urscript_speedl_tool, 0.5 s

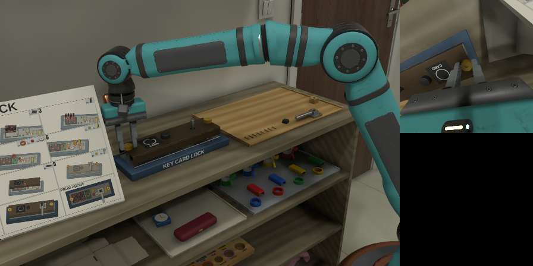R -218 509 1000, 0 100 -1, -91 0 -42, 25. Base. Camera 592, -2 43 90, 100 4 0

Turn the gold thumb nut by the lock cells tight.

speedl(in_tool([0.000, -0.001, -0.002, 0.00, -0.01, 0.05]), a=5)
rq_move(189)
set_base([0.000, 0.000, 0.000])
